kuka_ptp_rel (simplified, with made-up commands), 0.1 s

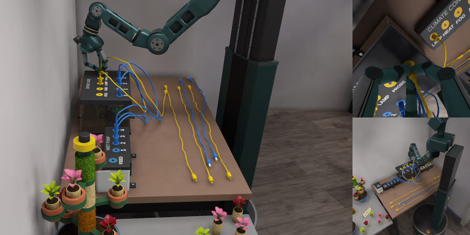R joints 33 35 85 9 -100 155, 465 -258 954, -32 1 -95, -94 8 32, 7, tips 0 -10 149, 10 6 150, -12 7 151. Torso joints 722. Base. Camera 954 1228 1529, -46 -77 -45, -88 47 8

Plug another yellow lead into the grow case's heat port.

PTP_REL {A1 0.09, A2 -0.37, A3 -0.16, A4 0.11, A5 0.64, A6 -0.15}
GRIP(28.9)
